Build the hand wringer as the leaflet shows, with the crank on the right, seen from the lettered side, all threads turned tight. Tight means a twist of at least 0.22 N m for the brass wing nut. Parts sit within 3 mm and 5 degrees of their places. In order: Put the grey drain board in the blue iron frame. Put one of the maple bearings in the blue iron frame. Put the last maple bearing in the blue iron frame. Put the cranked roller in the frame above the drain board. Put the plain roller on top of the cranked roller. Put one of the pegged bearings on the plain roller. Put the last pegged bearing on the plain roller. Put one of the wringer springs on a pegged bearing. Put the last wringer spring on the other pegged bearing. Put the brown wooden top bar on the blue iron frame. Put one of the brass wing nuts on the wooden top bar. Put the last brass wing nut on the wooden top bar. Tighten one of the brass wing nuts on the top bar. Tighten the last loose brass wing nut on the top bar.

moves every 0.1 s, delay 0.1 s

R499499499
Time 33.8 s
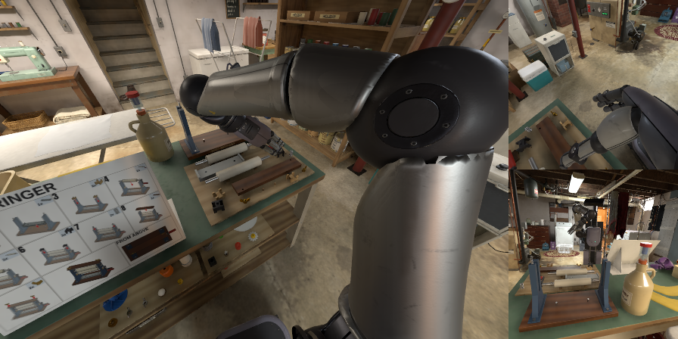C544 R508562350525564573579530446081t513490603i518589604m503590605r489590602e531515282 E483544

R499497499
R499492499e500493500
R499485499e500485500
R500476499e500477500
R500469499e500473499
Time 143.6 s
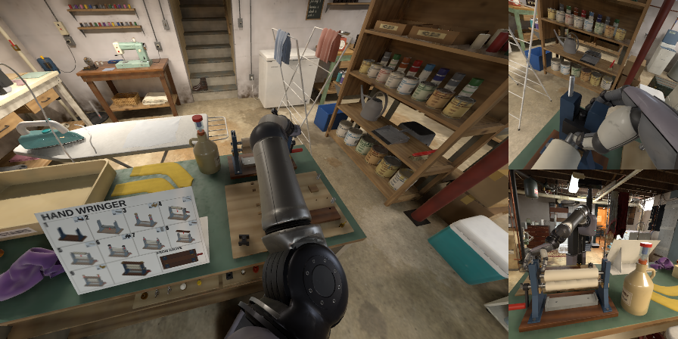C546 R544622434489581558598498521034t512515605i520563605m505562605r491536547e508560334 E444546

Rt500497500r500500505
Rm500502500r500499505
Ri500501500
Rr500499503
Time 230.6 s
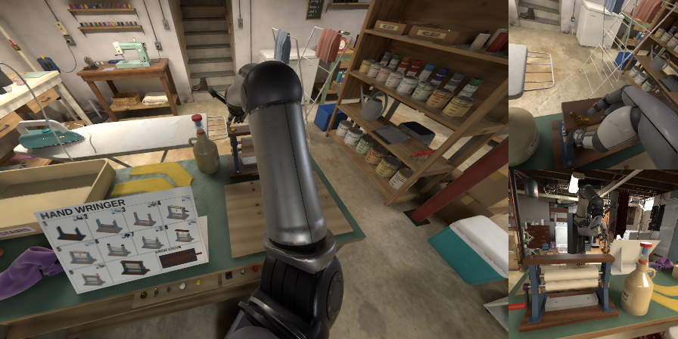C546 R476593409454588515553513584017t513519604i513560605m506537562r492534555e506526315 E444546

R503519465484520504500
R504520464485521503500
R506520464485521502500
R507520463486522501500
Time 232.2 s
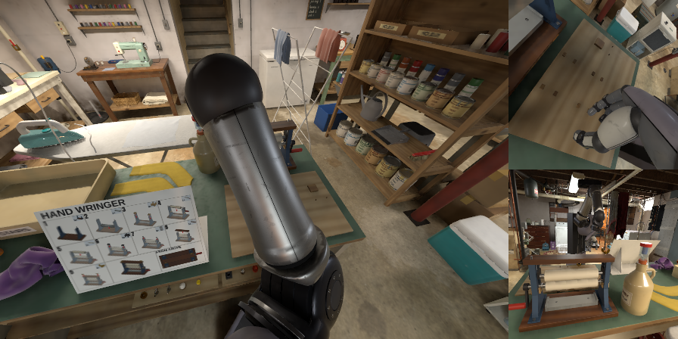C546 R488617364464593510592537488017t513519604i513560605m506537562r492534555e491521302 E444546

R517512461493525493500
R516512461494525492500
R516512461495524492500
R517512461495524491500
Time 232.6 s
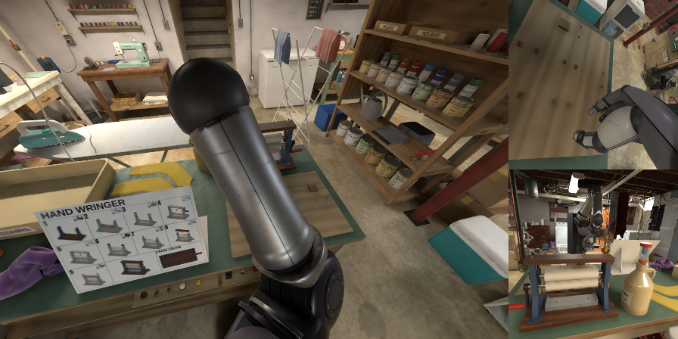C546 R494621352474596512588528461017t513519604i513560605m506537562r492534555e487522300 E444546

R517512461495524491500
R517512461496524491500
R516512462497524490500
R516514462497524490500e489508499
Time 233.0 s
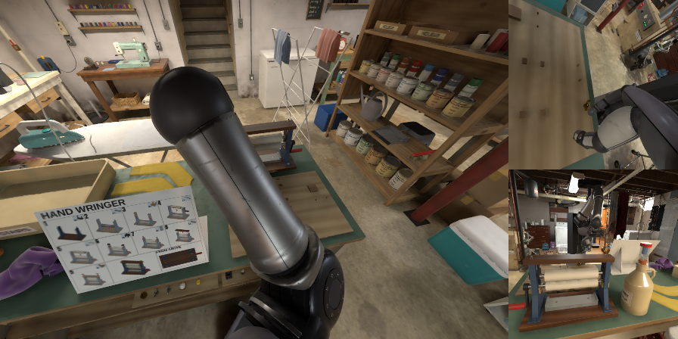C546 R500625340486598512577518438017t513519604i513560605m506537562r492534555e482523298 E444546

R515515462497524489500e489510502
R515518463498524489500e486514503
R515521464498523489500e479520503
R515524466499522489500e475527504
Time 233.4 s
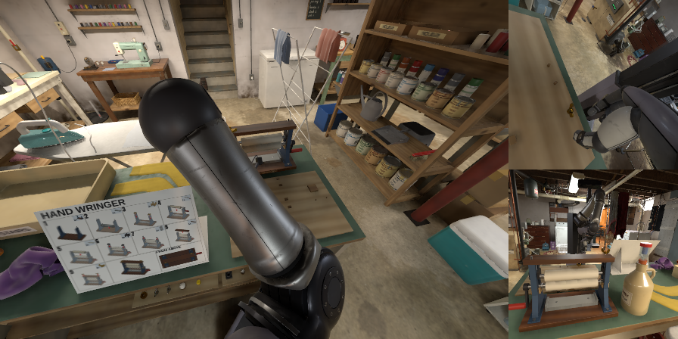C546 R505630329501599511560508420017t513519604i513560605m506537562r492534555e478526297 E444546

R513528469499520490500e473533506
R512534473500518491500e477536512
R510539478500514492500
R508540485500510494500e486538518
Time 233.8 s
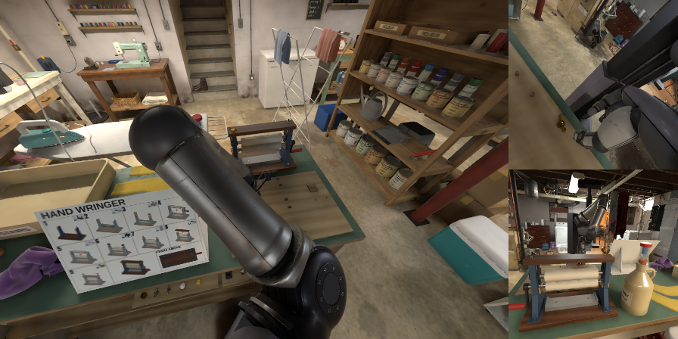C546 R510639319514599508540502409017t513519604i513560605m506537562r492534555e471535299 E444546

R505535490e488536514
R503524494500504499500e491526508
Re495515504
hold
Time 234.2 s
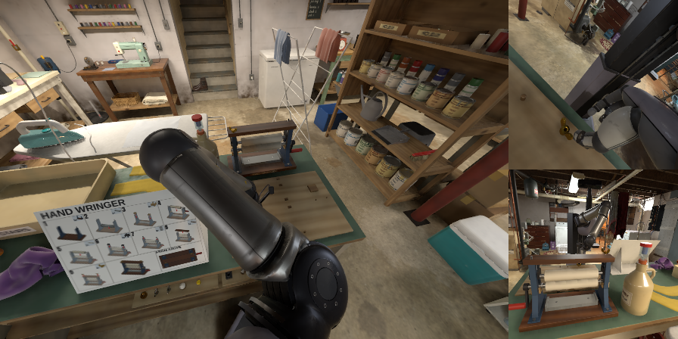C546 R513650315520598506532500405017t513519604i513560605m506537562r492534555e466546304 E444546

R500501499500500500500
hold
hold
R501509500
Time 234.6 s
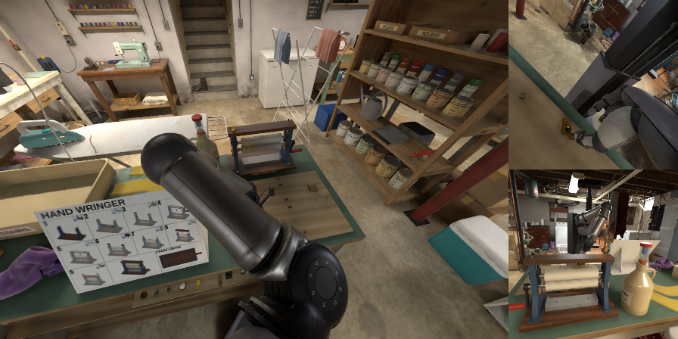C546 R513652315520598506531500405017t513519604i513560605m506537562r492534555e466548304 E444546

R503519501
R504525501
R504526502
R504524501
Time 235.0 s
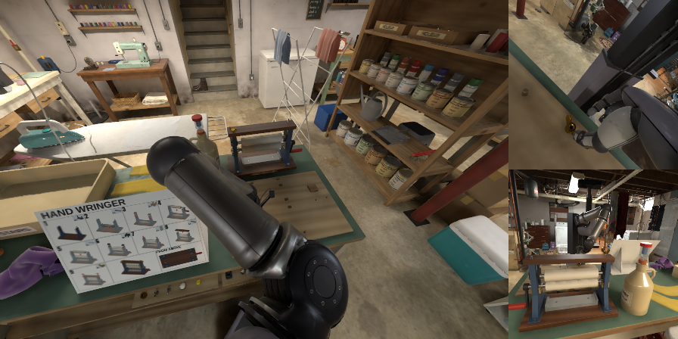C546 R513656315520598506531499405017t513519604i513560605m506537562r492534555e466552307 E444546

R504521500t500504500i500496500
R503515500i500495500
R502509500501499500500t500504500i500495500
Rt499504500i500495500
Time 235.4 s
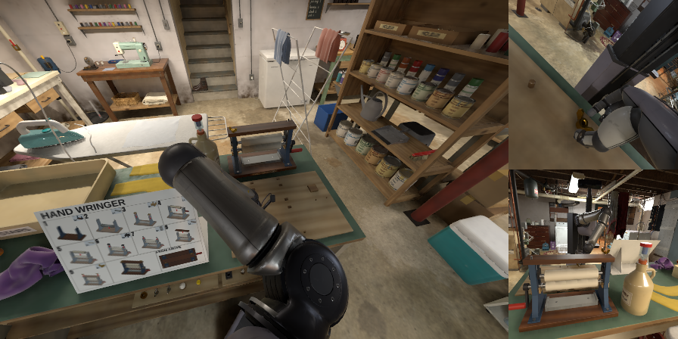C546 R515663316520598506531499405014t513521604i513558605m506537562r492534555e466558310 E444546

Ri500495500
Rt499503500i500495500
Rt500503500i500495500
Rt501504500i501494500
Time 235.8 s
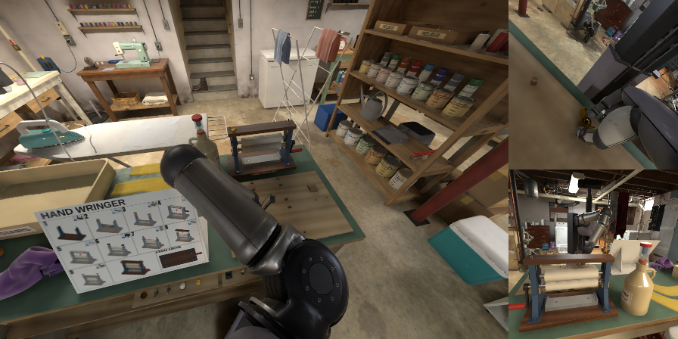C546 R515665316520598507532500405007t512525604i513552606m506537562r492534555e466559311 E444546

Rt501500500i500499500
Rt501504499i501494498m500500499
Rt501509497i502490496m500500497r500500498
Rt501513496i502487495
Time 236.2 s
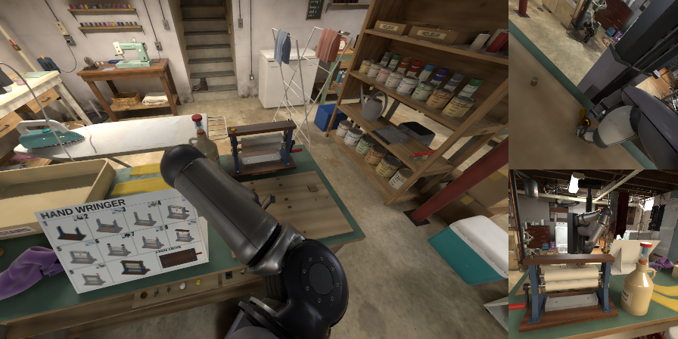C546 R515665316520598507532500405006t513525605i513550606m506537562r492534555e466559311 E444546

Ri502489496m500500497r500500497
R500498498t501513496i502488496m500500497
R500493498r500500498
R500486499m500500497r500500498
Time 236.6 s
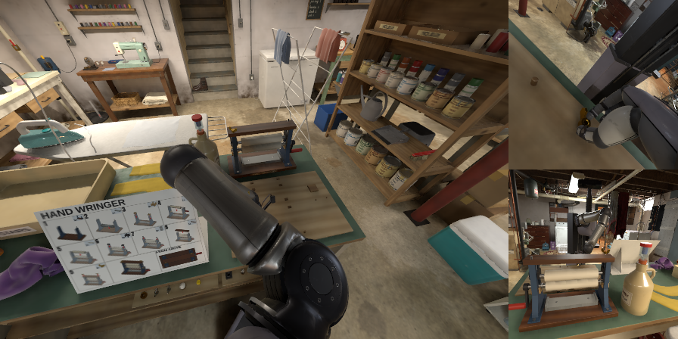C546 R515665316520598507532500405004t513526604i514549605m506537559r492534552e466559311 E444546

R500480499r500500498
R500477499
R500482499m500500498r500501498
R500489499
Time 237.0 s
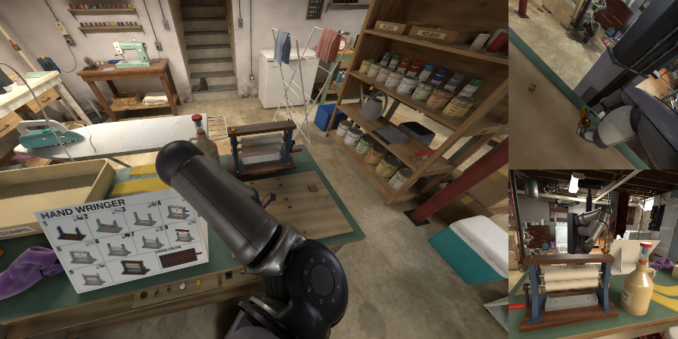C546 R515660316520598507532500405004t513526604i514549605m506537556r492534550e466555309 E444546

hold
Rm500500498r500501498
hold
hold
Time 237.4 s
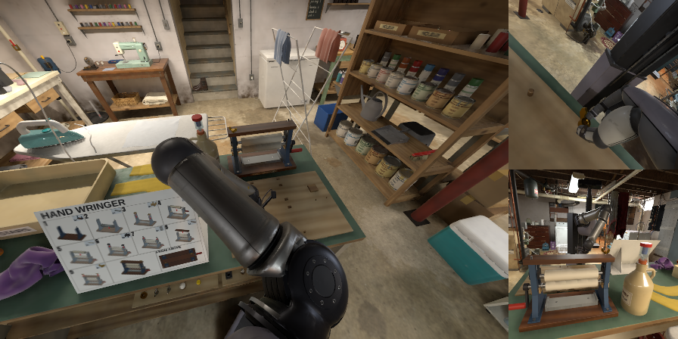C546 R515657316520598507532500405004t513526604i514549605m506537554r491535549e466553308 E444546

B498498500
B491491500
B482482500
B473472500
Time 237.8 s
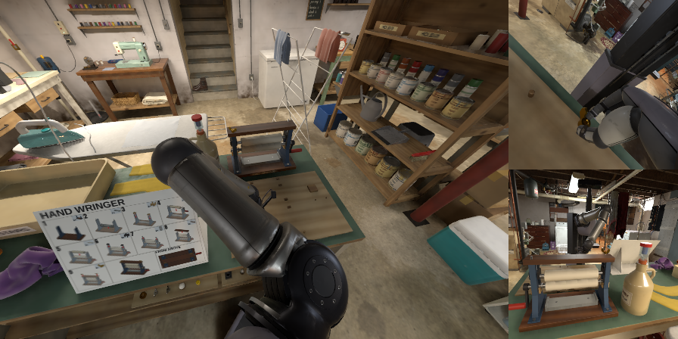C546 R516657316521598507532500405004t513526604i514549605m506537553r491536547e468553308 E444546

B466464500
B460458499
B457455499
B456454500
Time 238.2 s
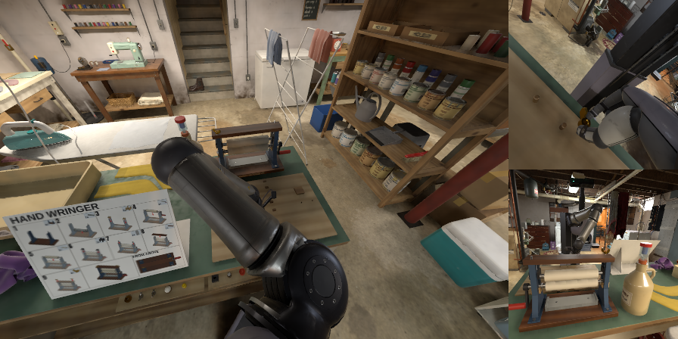C546 R515657316520598507532500405004t513526604i514549605m506537553r491536547e467553308 E444546

B457456500
B460460500
B466465499
R498499498500500500500 B473472500
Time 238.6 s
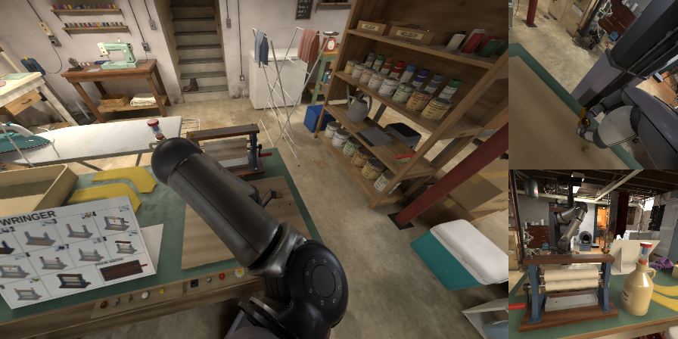C546 R515657316520598507532500405004t513526604i514549605m506537553r491536547e465553307 E444546

R497499499 B482481500
B492491500
hold
hold
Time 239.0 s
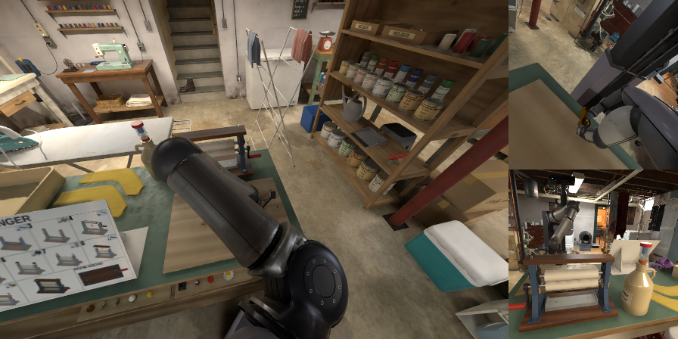C546 R514657315520598507532500405004t513526604i514549605m506537553r491536547e464553307 E444546

hold
hold
hold
hold
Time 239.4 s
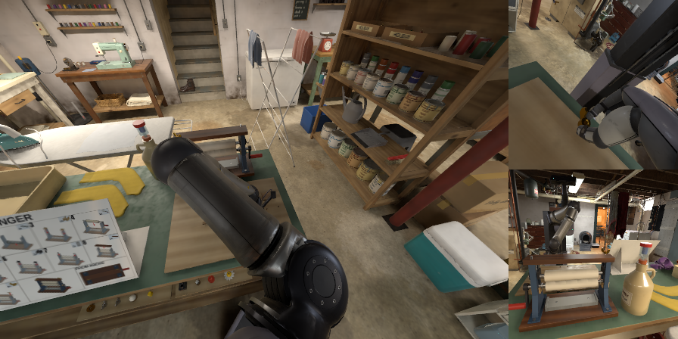C546 R515657316520598507532500405004t513526604i514549605m506537553r491536547e466553308 E444546

hold
R499488500
R499477501500499501500
R497463505500497502500
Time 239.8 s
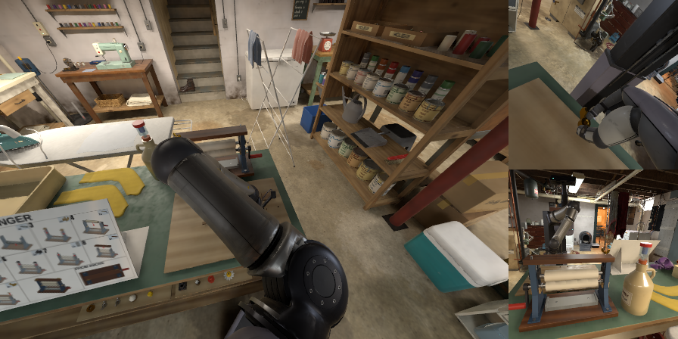C546 R515656316520598507532500405004t513526604i514549605m506537553r491536547e466552307 E444546

R494454508500494504500
R490451515500491507500
R487454520499487509500
R484459526499484511500
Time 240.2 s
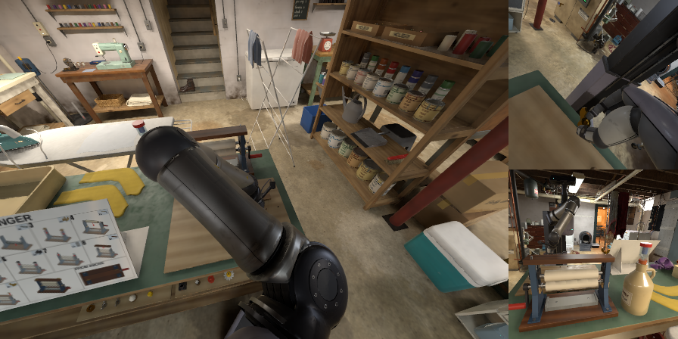C546 R513644318516598508537501407004t513526604i514549605m506537553r491536547e467542301 E444546

R481464530499482512500
R479469533500481513500
R478473535500479513500
R477478536501478513500
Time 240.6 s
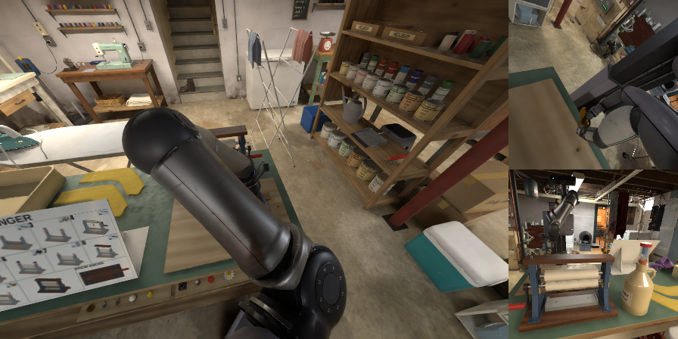C546 R507632327502600508553506415004t513526604i514549605m506537553r491536547e471533297 E444546

R477481537501478513500
R477484537501478512500
R477485537502477512500
R477486537503477512500
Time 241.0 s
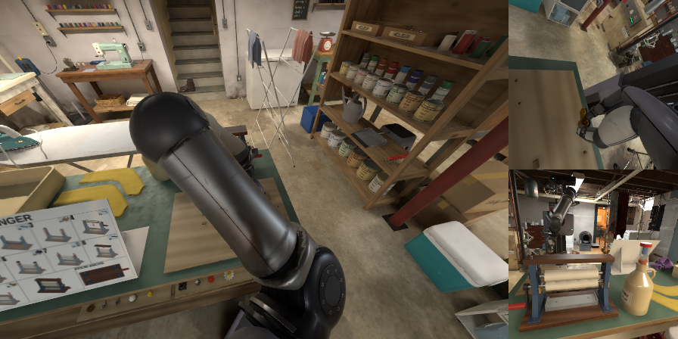C546 R499626339486599507570515430004t513526604i514549605m506537553r491536547e475529297 E444546

R477487537503477512500
R478487538503477511500
R478487538504477510500
R479487539505476510500
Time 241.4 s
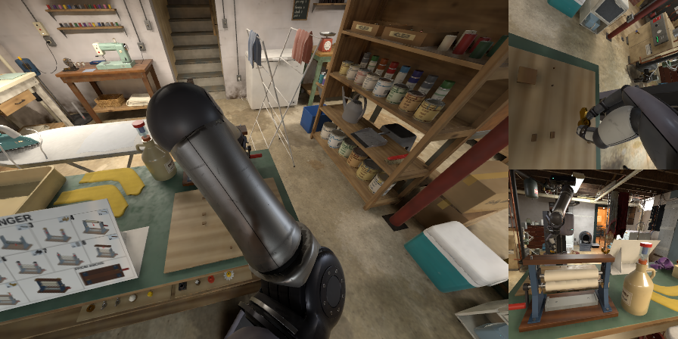C546 R492622351472596504582526450004t513526604i514549606m506537553r491536547e479528301 E444546

R479487538505476509500
R481487538505476509500
R482487538506476508500e516502516
R483486539507476507500
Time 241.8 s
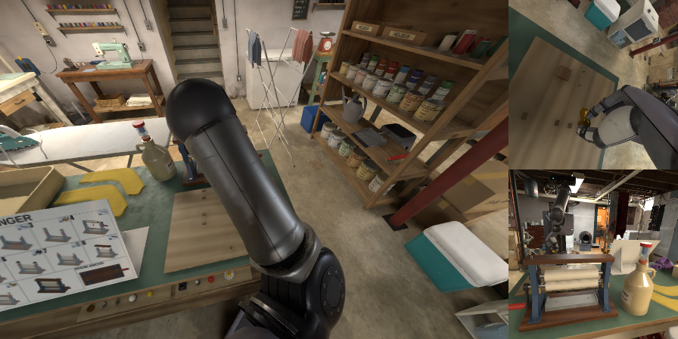C546 R485618363462592499589537474004t513527604i514549606m506537553r491536547e483528305 E444546

R483485539507476507500
R484485539508476506500
R486485539508476505500
R487484539509476504500
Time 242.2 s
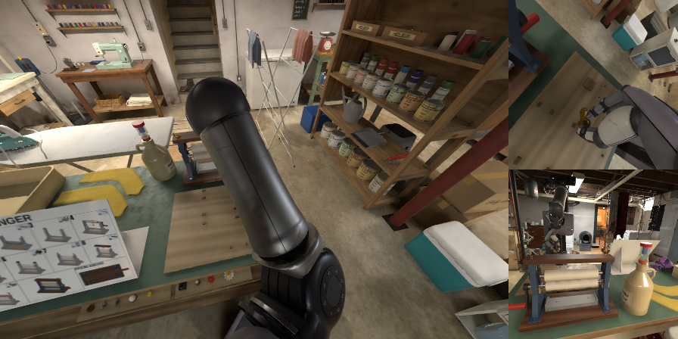C546 R479614376456590494590544500004t513527604i514549606m506537553r491536547e488529310 E444546

R489483539509476503500
R490482538510476502500
R492483538510476502500
R494482538511476501500
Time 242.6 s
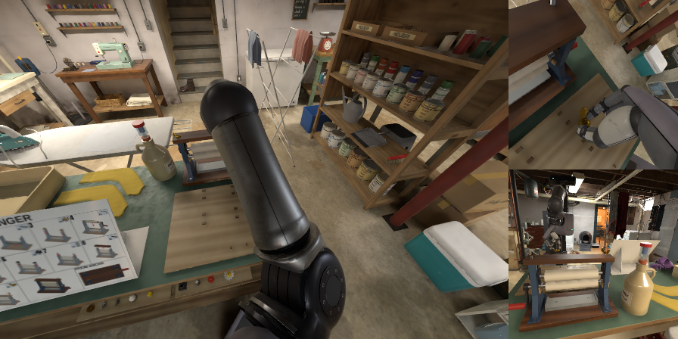C546 R475609388454589491584546527004t513527604i514549606m506537553r491536547e491533315 E444546

R496482538511477500500
R498481537512477499500
R500481537512477497500
R502481536513478496500
